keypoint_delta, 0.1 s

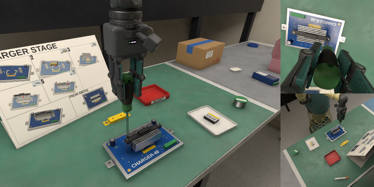R -28 206 374, 0 100 2, -86 1 -52, 31. Base. Camera 440, 1 51 86, 100 -3 0

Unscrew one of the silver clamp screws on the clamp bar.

R501503501465501487532500506 B500500500
